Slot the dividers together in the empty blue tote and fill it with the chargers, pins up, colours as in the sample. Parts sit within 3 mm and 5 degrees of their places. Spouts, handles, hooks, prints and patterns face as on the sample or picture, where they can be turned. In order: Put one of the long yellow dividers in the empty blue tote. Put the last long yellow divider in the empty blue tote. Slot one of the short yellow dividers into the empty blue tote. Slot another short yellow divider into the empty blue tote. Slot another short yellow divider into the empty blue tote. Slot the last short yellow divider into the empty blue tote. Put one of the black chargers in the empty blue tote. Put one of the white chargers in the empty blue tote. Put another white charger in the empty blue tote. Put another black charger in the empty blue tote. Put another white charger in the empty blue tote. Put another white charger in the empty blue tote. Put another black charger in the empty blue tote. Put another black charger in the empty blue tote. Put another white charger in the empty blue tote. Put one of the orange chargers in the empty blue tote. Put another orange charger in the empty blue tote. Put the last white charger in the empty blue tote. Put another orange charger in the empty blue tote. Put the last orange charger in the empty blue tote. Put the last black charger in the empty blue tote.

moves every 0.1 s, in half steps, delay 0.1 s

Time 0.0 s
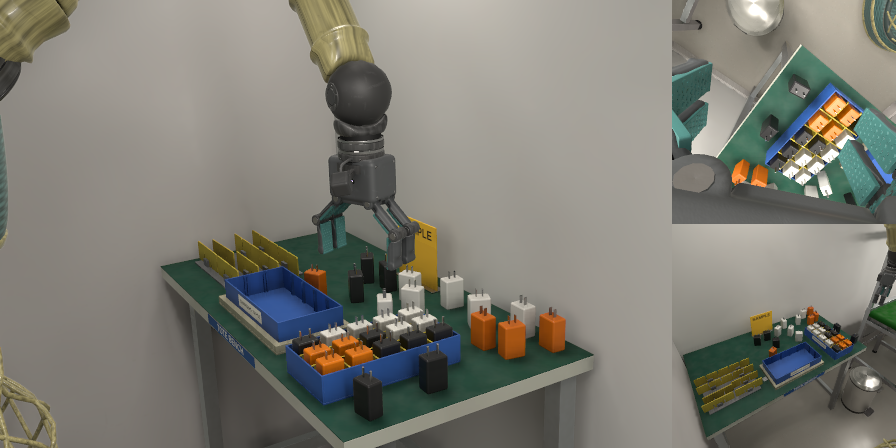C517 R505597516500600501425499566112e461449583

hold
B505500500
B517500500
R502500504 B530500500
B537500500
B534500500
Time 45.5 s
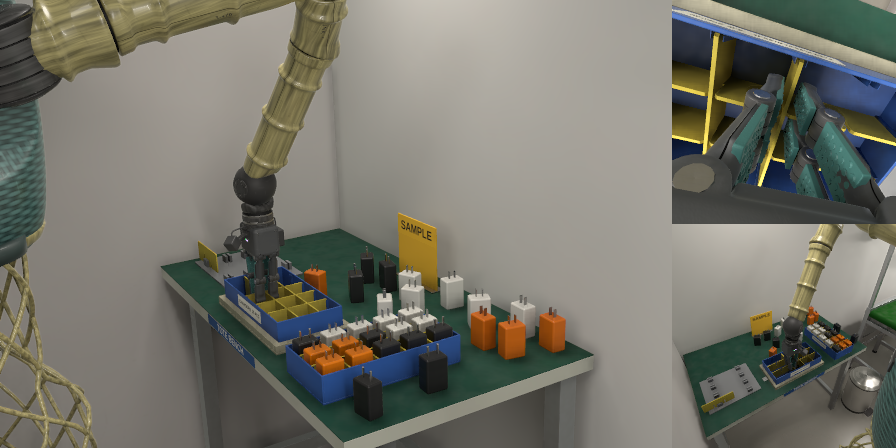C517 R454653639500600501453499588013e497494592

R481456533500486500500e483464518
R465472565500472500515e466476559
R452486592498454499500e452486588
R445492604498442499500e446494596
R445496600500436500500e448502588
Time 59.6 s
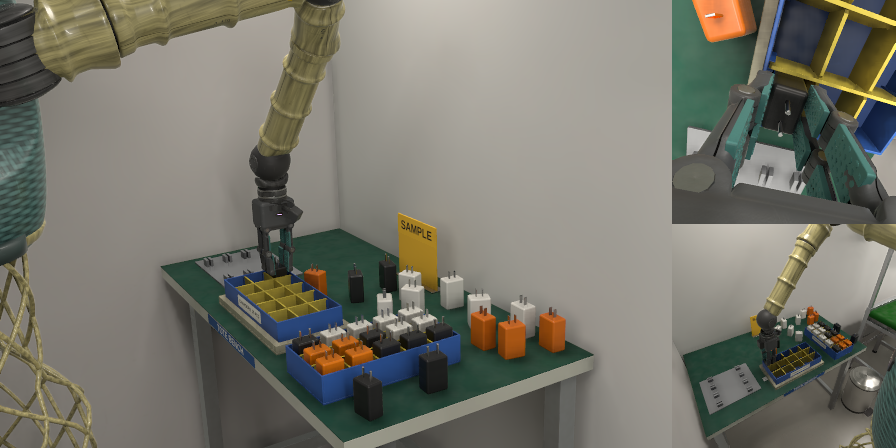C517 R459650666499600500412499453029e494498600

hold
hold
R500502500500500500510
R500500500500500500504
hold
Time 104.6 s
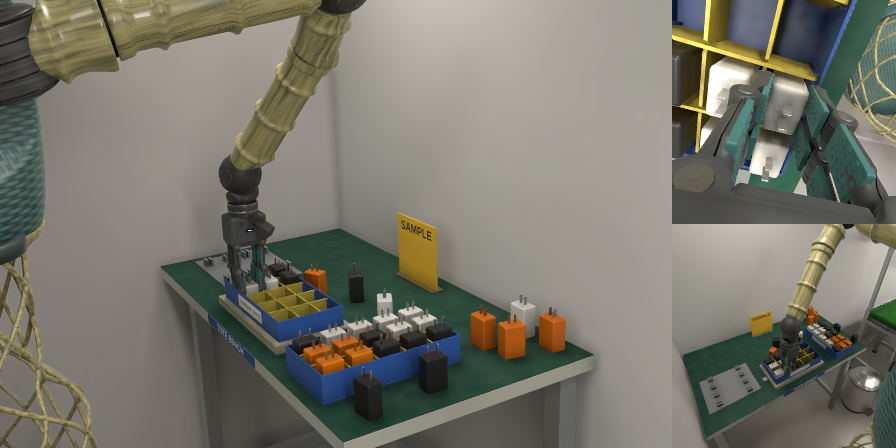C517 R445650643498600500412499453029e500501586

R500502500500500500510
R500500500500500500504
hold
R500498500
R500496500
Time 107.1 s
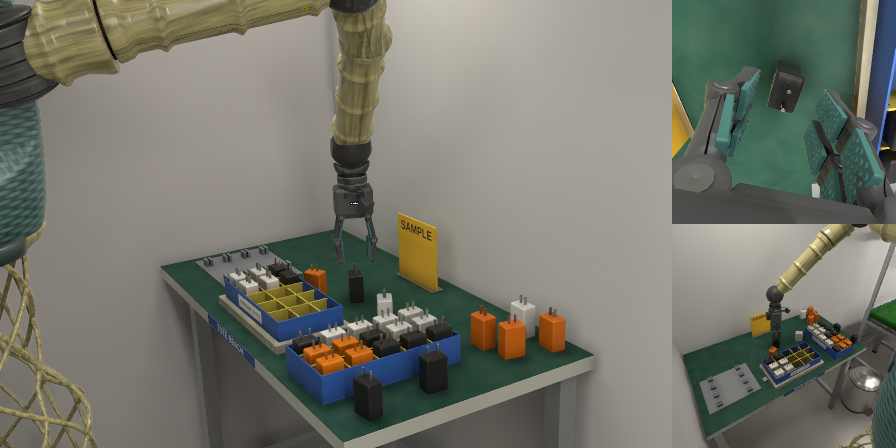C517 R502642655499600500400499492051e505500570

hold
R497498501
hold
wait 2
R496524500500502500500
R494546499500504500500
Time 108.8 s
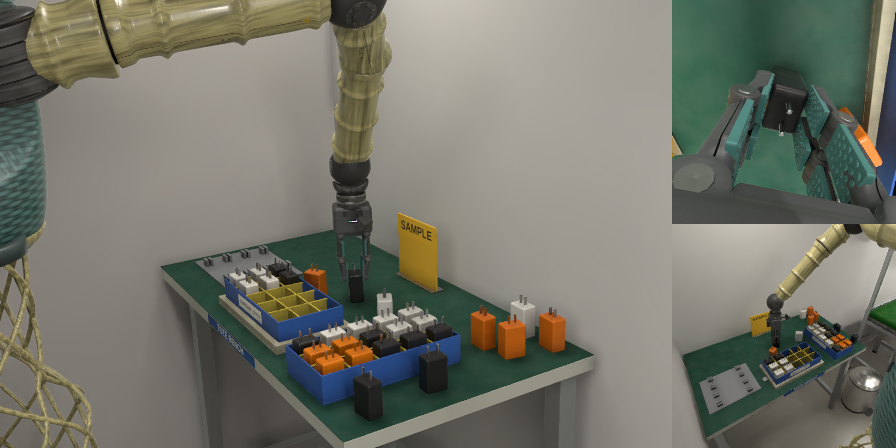C517 R502652655499600500400499494029e505506574

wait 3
R498474499
R495448497500496500500
R475428488500482500500e500452468
R451422477500470500500e499450461
R426438465500460500500e497452464
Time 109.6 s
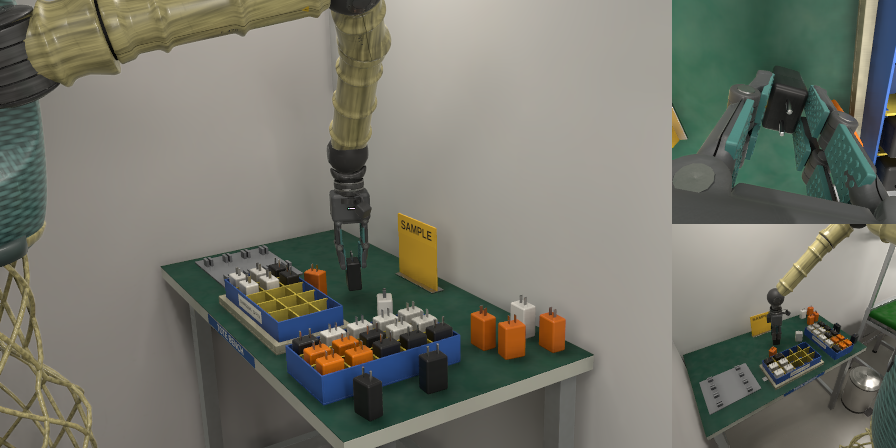C517 R499643654499600501401499488029e505499570

R410464456497456501500e497464473
R409486457497462501500e496474486
R420494463499472502500e497484494
R438500472499484502500
R458500481
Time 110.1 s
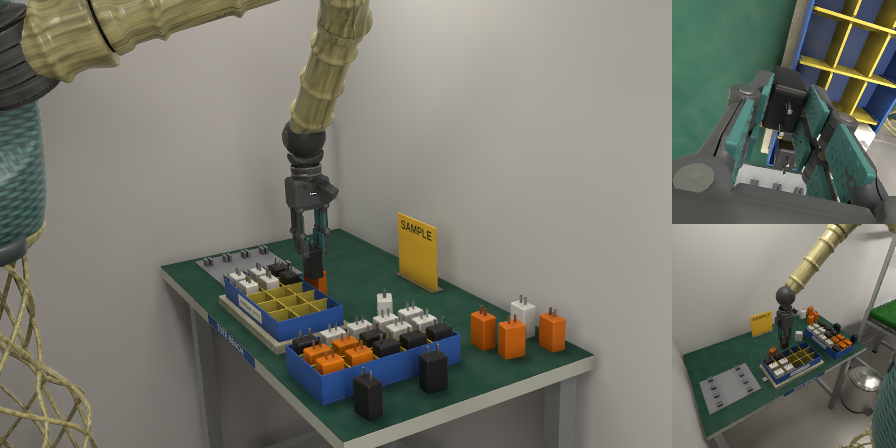C517 R477633644500600501411500455029e504490563

R480500491
R494498499500500500500
hold
hold
R500526500499500502500
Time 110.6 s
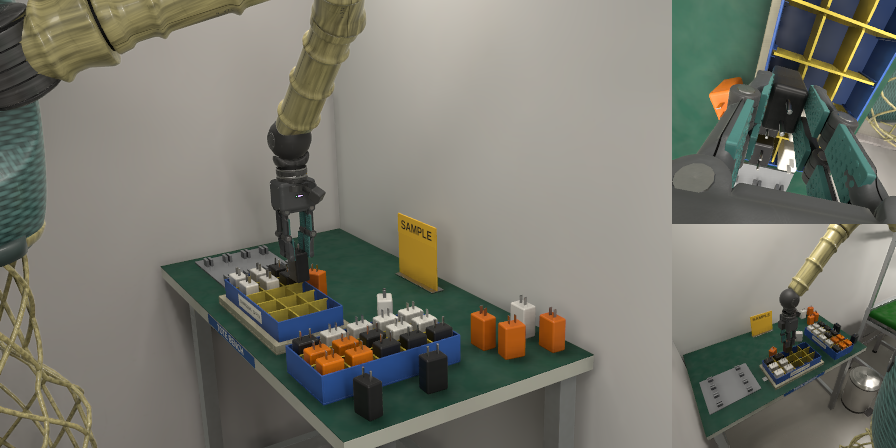C517 R472633641499600500412499453029e503489564

R501554503500500504500e507540520
R501566503e507548525
R502564501e504544525
R500548500e503534515
R498528499
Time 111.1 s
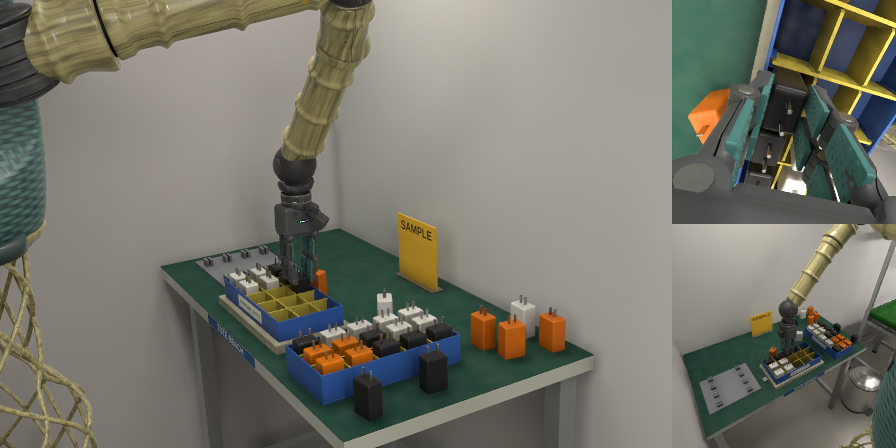C517 R472648641497600500412497453029e505498569

R497512501
hold
hold
hold
R498502499502500501510
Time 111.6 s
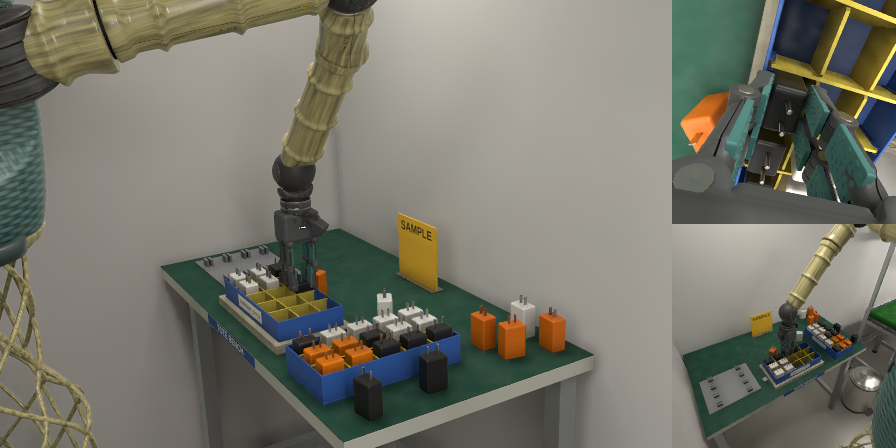C517 R472650642498600500412498453029e505500571

R498502499500500500504
R500500500
R500496500
R500494500
R500490500
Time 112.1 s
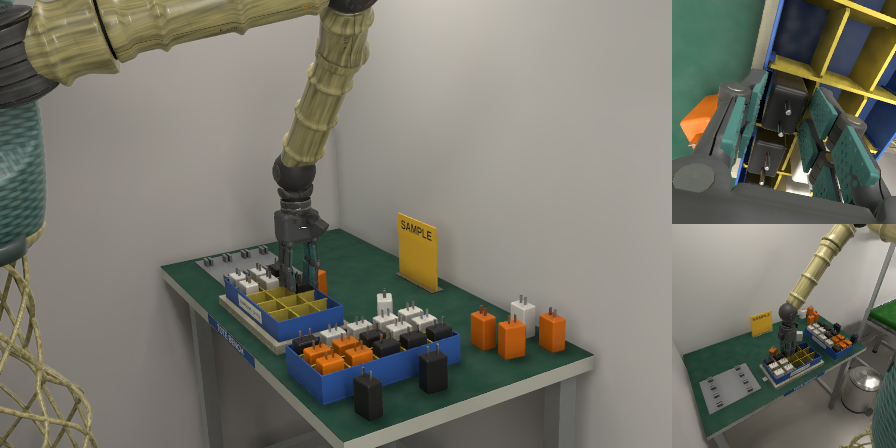C517 R472650641498600500412498453039e505500571

R501474498
R506458490500502500518e502474469
R525458461500506500500e508474433
R545468429500514500500e511480405
R560480410500528500500e510488386
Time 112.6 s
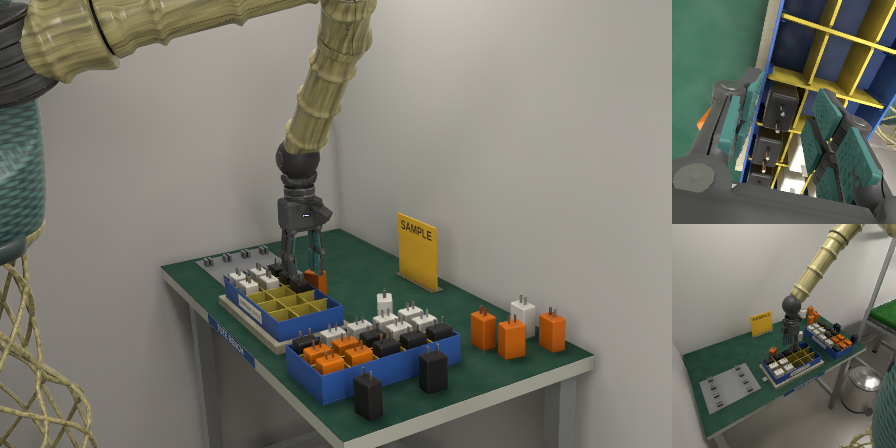C517 R476642636498600500410498456051e505495563

R565490401500542500500e506496377
R566496400498554499500e500504378
R566498400497558498500e495508380
R566500400497562498500e490512379
R565500401498564499500e484516378
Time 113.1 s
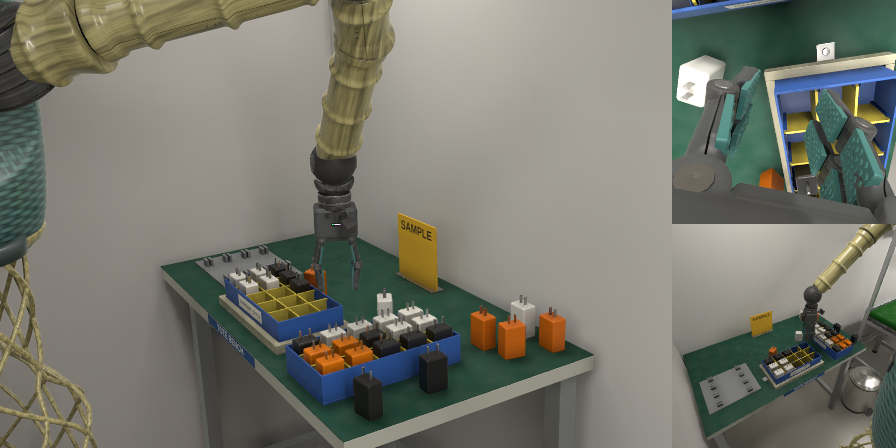C517 R497640606498600501400498506051e505496522

R565500401498566499500e478520381
R564500403498566499500e472526380
R564500403497564498500e467534384
R565500401497562498500e461542386
R565500406498556499500e457550390
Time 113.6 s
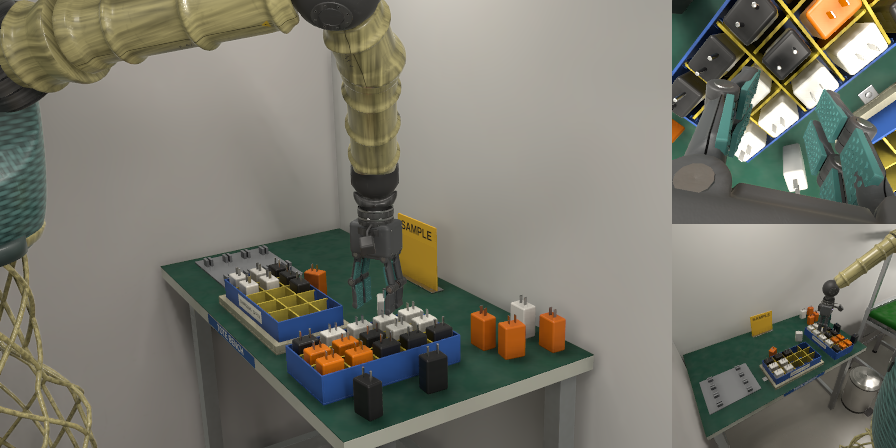C517 R515640578498600501422498563051e497505488

R560500410498550499500e450562393
R551502423497540498500e451570408
R540504442497528498500e457578425
R534504453498522499500
R529504457498518499500
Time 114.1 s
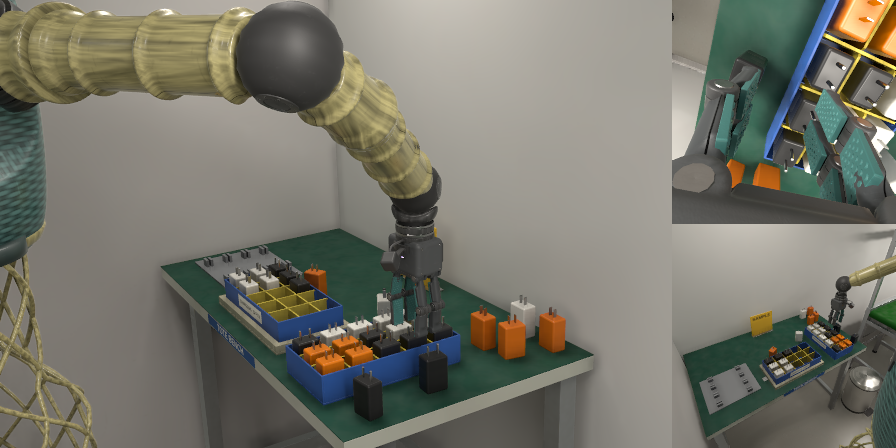C517 R528641559498600501449498586051e483526463

R524506463499510497500
R516508472
R507504488
hold
R495496504498500499500
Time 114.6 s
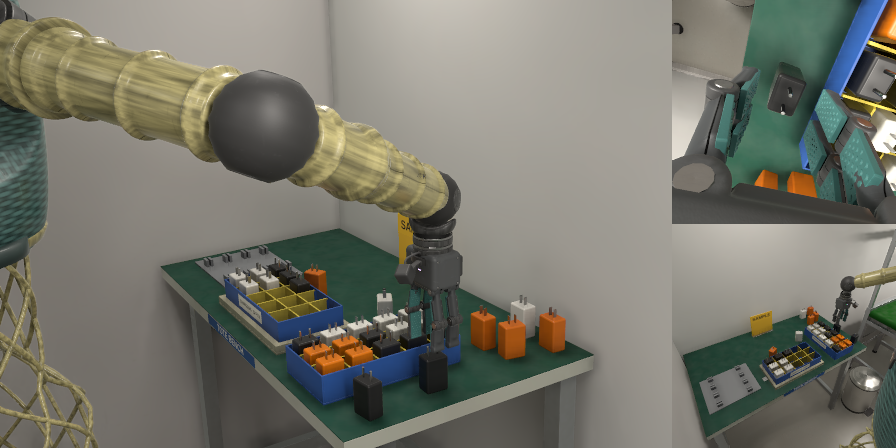C517 R533643552499600501452499588051e477536457

hold
hold
R495496504
hold
hold
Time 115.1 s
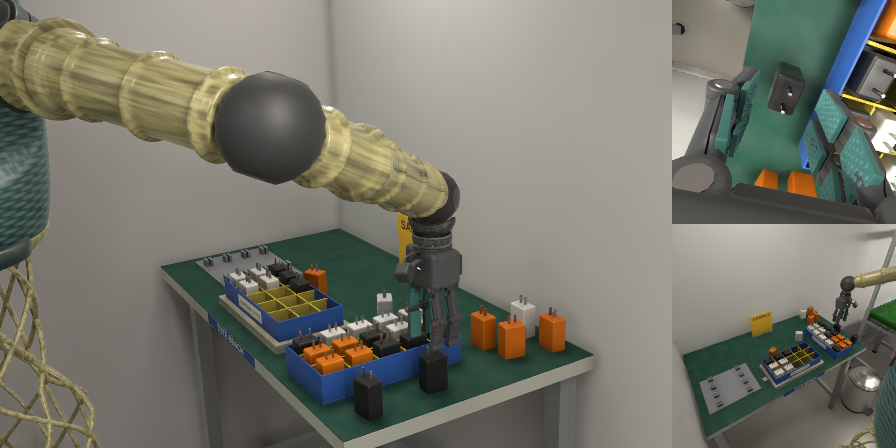C517 R532643552499600501453499588051e477536457

R495498504
R495498504
hold
hold
hold
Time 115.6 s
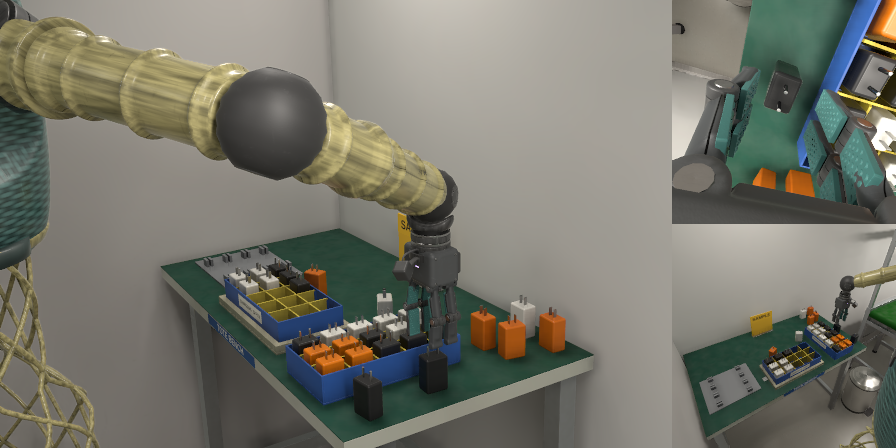C517 R532642553499600500452499588051e478535458

R497522501500506500500
R497542501500512500500e550412554
R502544501500510500500e556402567
R500540500e543436561
R497526498e523474536
